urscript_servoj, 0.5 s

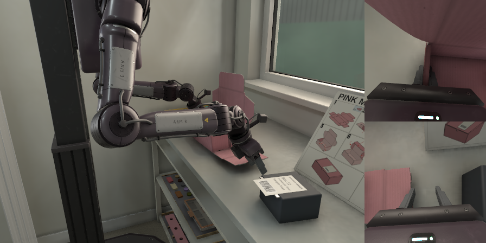R joints -18 26 -6 107 -20 -54 40, 453 -265 41, 50 -1 -86, -1 -100 1, 53. L joints -10 16 -18 101 -5 -57 30, 479 160 29, 50 -6 -86, 0 -100 7, 9. Torso joints 821. Base. Camera -40 -933 477, 31 89 -32, 94 -34 -3
servoj([-0.3122, 0.4467, -0.0979, 1.8721, -0.3496, -0.9372, 0.6912]) # right
rq_move(132) # right
servoj([-0.1776, 0.2738, -0.3205, 1.7672, -0.0814, -0.9900, 0.5269]) # left
rq_move(233) # left
set_torso([0.821])
set_base([0.000, 0.000, 0.0000])

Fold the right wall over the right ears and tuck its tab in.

servoj([-0.2934, 0.2508, 0.0914, 1.9084, -0.7352, -0.9046, 0.8675]) # right
rq_move(130) # right
servoj([-0.1376, 0.3188, -0.4269, 1.7544, 0.0376, -1.0192, 0.5002]) # left
rq_move(236) # left
